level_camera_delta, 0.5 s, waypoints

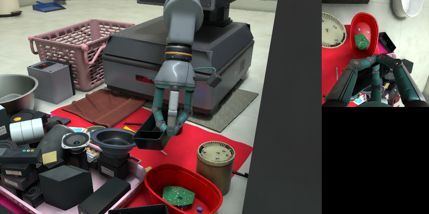R 21 357 569, -10 91 -41, -88 -27 -38, 0, tips 0 -4 146, 6 4 146, -8 6 147. Camera 562, 0 47 88, 100 0 0

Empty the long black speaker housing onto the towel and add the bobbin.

R500500503501499503522t500521487i476486480m526483479
